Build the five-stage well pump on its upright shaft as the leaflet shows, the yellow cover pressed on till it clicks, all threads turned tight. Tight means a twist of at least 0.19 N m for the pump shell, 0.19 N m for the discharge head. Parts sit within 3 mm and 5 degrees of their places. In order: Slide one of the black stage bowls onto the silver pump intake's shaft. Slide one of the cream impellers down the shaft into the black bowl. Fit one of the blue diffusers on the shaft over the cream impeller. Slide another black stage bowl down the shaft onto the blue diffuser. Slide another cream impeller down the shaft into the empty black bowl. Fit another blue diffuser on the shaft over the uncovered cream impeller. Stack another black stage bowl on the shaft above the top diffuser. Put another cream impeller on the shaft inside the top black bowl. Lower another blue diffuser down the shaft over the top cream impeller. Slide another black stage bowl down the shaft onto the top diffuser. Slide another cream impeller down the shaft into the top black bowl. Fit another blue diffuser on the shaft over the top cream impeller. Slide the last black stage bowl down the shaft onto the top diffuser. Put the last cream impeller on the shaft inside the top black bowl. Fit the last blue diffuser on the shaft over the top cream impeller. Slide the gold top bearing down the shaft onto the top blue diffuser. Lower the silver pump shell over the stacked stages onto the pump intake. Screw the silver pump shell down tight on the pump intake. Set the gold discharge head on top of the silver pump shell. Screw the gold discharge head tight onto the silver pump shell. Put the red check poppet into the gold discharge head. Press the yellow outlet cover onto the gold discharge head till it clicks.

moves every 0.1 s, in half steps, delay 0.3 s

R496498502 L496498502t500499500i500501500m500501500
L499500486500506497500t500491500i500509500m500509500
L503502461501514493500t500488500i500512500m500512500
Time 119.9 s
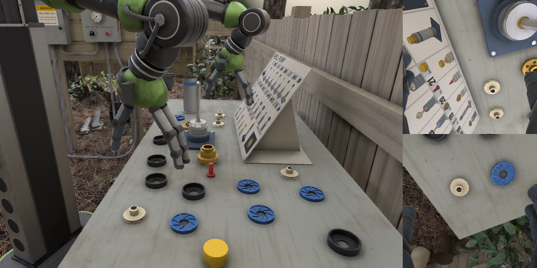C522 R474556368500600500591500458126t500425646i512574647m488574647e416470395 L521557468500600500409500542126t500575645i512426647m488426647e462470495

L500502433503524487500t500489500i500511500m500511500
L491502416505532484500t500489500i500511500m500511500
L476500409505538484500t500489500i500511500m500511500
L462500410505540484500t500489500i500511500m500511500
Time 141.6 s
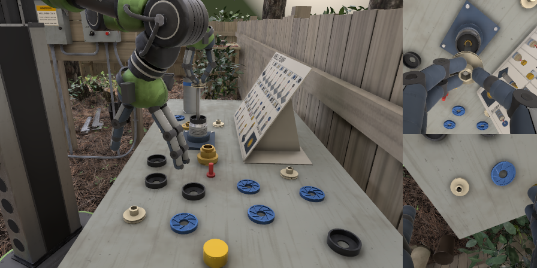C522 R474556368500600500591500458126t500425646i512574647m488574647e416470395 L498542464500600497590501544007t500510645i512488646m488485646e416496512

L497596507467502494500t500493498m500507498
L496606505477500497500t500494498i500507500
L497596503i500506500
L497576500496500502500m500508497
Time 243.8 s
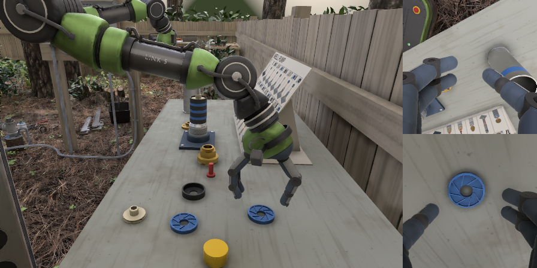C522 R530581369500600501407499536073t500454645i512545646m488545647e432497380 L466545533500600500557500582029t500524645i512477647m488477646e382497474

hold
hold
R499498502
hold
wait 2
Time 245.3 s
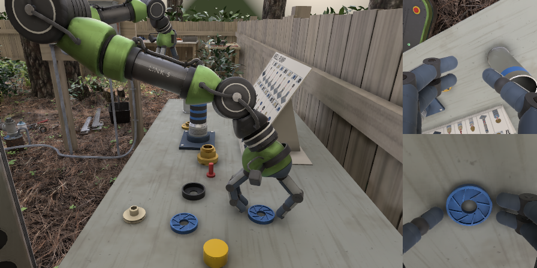C522 R530590367500600500407500537056t500463635i512536636m488536637e435497380 L466545533500600500557500582029t500524645i512477647m488477646e382497474

Ri500495500
R498500499t500500499i500499500m500495500
Rm500495500
R498500499t500502499i500499499m500499499
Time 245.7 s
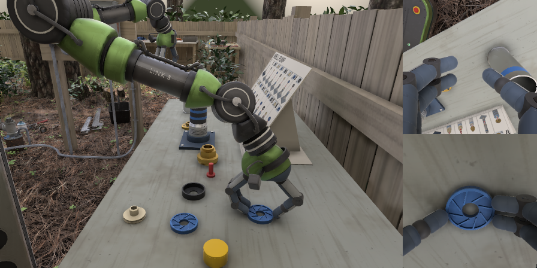C522 R530591367500600500407500537044t500469630i512530631m488530631e436497380 L466545533500600500557500582029t500524645i512477647m488477646e382497474

R498498499t500506499i500497499m500498499
R498496499t500507498i500496498m500498498
Rt500506498i500496499m500497499
R498494499t500506498i500495499m500496499
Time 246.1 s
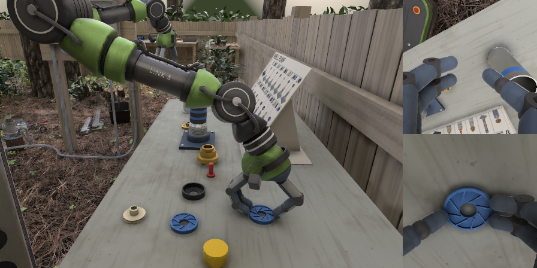C522 R530591367500600500407500537042t500469629i512529631m488527631e436497380 L466545533500600500557500582029t500524645i512477647m488477646e382497474

R498490499t500507498m500495499
R499480502t500507497i500494498m500495498
R498472506
R499460517
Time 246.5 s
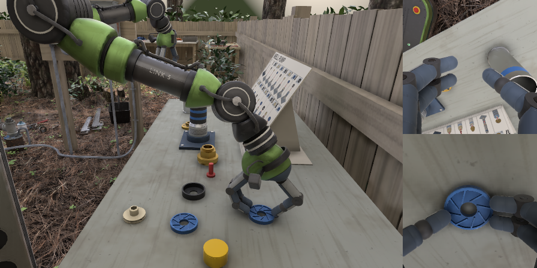C522 R530591367500600500407500537040t500471629i512528630m488528630e436497380 L466545533500600500557500582029t500524645i512477647m488477646e382497474

R500452531
R500440557
R500434580
R500428598
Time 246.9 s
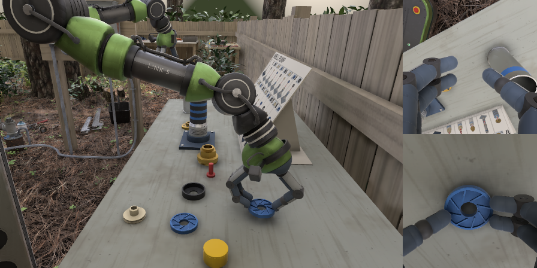C522 R530587368500600500407500537040t500471629i512528631m488528631e434497380 L466545533500600500557500582029t500524645i512477647m488477646e382497474

R501426607
R502424612
R502424612
R502422612
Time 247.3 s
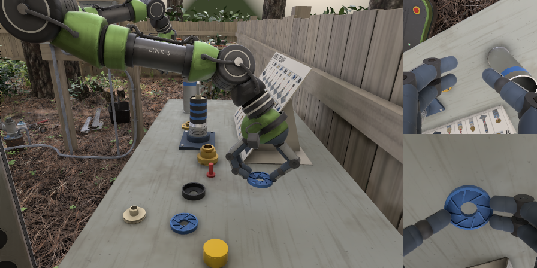C522 R530576381501600499407501537040t500471629i512528631m488528631e431497379 L466545533500600500557500582029t500524645i512477647m488477646e382497474

R502420612
R503420611
R502420612
R502420609
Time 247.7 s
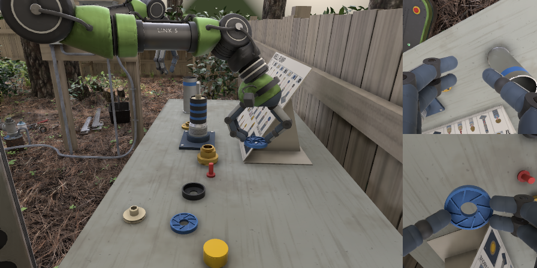C522 R531563400501600499407501537040t500471629i512528631m488528631e433497378 L466545533500600500557500582029t500524645i512477647m488477646e382497474

R502420612
R502422612
R502424612
R501432601
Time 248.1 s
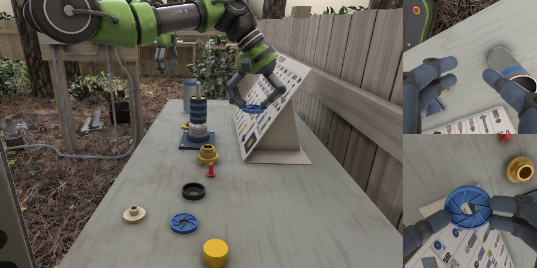C522 R531549420501600499407501537040t500471629i512528631m488528631e441497381 L466545533500600500557500582029t500524645i512477647m488477646e382497474

R500440585
R500460554
hold
R498494506
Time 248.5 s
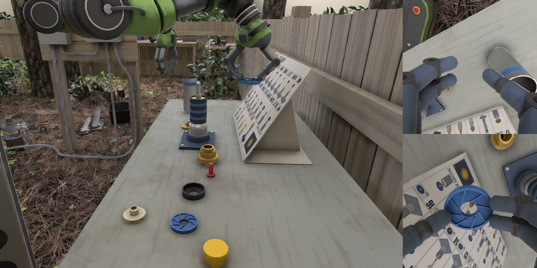C522 R532536440501600500407501537040t500471629i512528631m488528631e451496390 L466545533500600500557500582029t500524645i512477647m488477646e382497474

hold
hold
B500501500
B497508500
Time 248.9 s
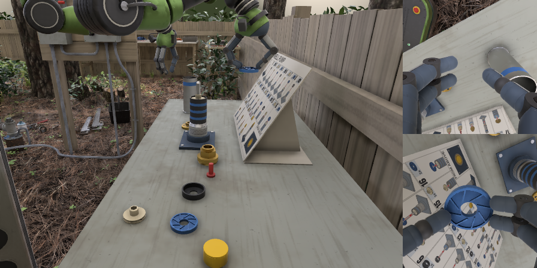C522 R532531447500600499407501537040t500471629i512528631m488528631e455495395 L466545533500600500557500582029t500524645i512477647m488477646e382497474

B493521500
B488535500
R487494507498500499500 B484547500
B482553500
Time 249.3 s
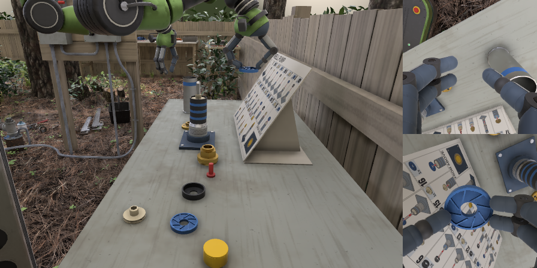C522 R532531447500600500407500537040t500471629i512528631m488528631e454495396 L466545534500600500557500582029t500524645i512477647m488477646e381497475

B482555500
B483550501
B486541500
B490528500
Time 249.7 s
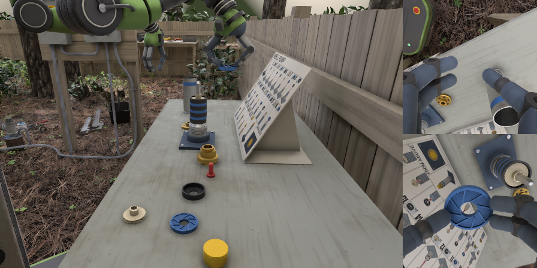C522 R516531459500600500407500537040t500471629i512528631m488528631e438495407 L449545545500600500557500582029t500524645i512477647m488477646e365497486

B495514500
hold
hold
hold
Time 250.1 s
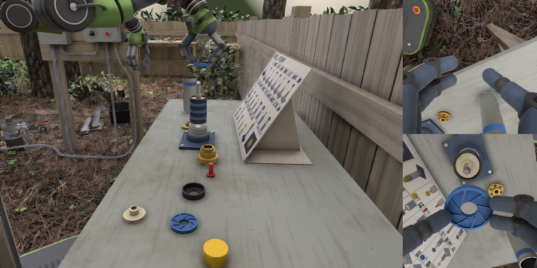C522 R499530472501600499407501537040t500471629i512528631m488528631e423495419 L433545558501600499557500582029t500524645i512477647m488477646e350497498

hold
hold
hold
hold
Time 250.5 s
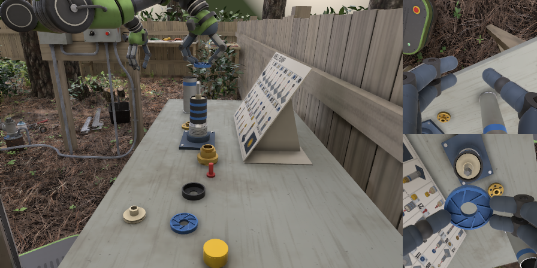C522 R500531470500600500407500537040t500471629i512528631m488528631e422495419 L434545557500600500557500582029t500524645i512477647m488477646e350497498

hold
hold
hold
hold
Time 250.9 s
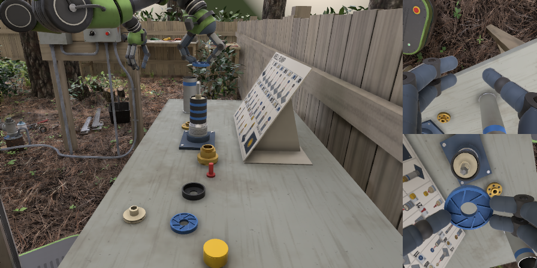C522 R499530471500600499407501537040t500471629i512528631m488528631e422495419 L433545558500600499557500582029t500524645i512477647m488477646e349497498

hold
R489510481
R486524463498500499500
R485536455
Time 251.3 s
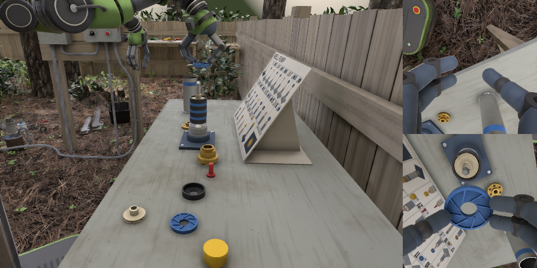C522 R500531471500600499407500537040t500471629i512528631m488528631e422495419 L433545557500600500557500582029t500524645i512477647m488477646e349497498

R486538460497500500500
R490536474
R494536488498500499500
R498544496
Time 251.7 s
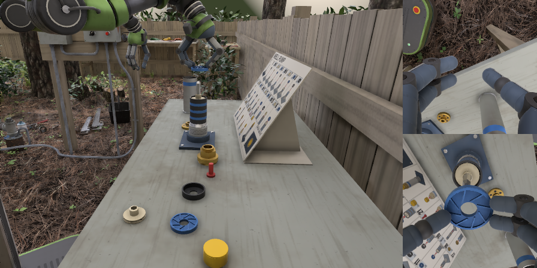C522 R498534467500600499407501537040t500471629i512528631m488528631e419496416 L433545558500600500557500582029t500524645i512477647m488477646e349497498

R498550499
R498550499
R498548499
R498544499
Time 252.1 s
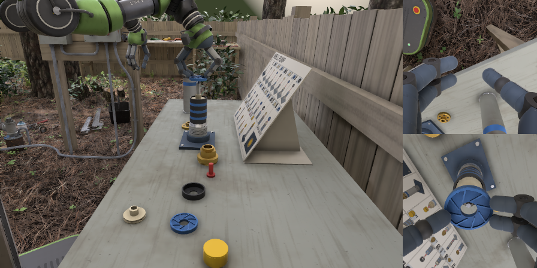C522 R497541463501600498407501537040t500471629i512528631m488528631e417496413 L433545557500600500557500582029t500524645i512477647m488477646e349497498

R498536499
R498526499
R498518499
hold
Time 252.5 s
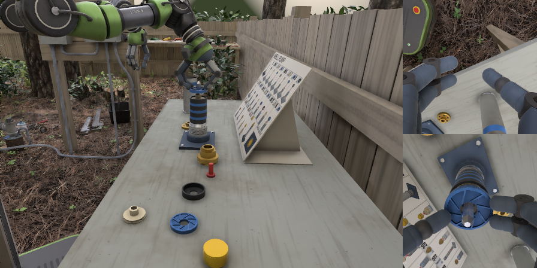C522 R497550463501600498407502537040t500471629i512528631m488528631e416496413 L433545557500600500557500582029t500524645i512477647m488477646e349497498

hold
hold
Rt500504499i500497499m500497499
R498498499t500501500i500500501m500500501
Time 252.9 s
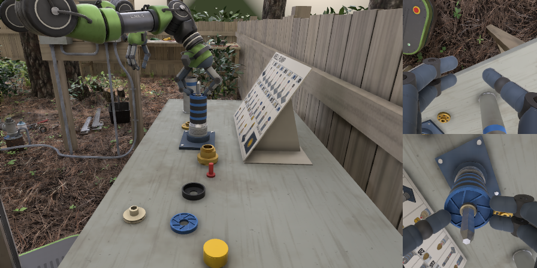C522 R497554463501600498407502537040t500471629i512528631m488528630e416496413 L433545557500600500557500582029t500524645i512477647m488477646e349497498

Rt500498500i500502500m500502500
R498492499t500497500i500503500m500503500
R496474492t500495502i500505502m500505501
R493458477t500492508i500508507m500508507
R487464443t500487516i500515516m500515516
R482486411502502501500t500489513i500512513
R481510387t500491508m500508508
